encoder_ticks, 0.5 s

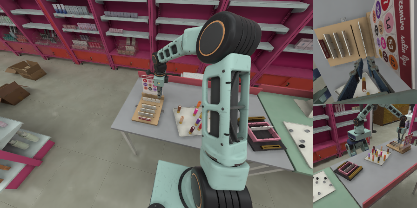R joints -11 38 23 91 -20 53 -49, 527 244 125, 5 -1 -100, 100 1 5, 16. Torso joints 361. Base. Camera -5 152 672, 62 14 -77, 22 -98 0
1923,2482,2309,3078,1819,2649,1486,16,361,0,0,2048

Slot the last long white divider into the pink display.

1831,2577,2289,2978,1800,2649,1568,16,361,0,0,2048
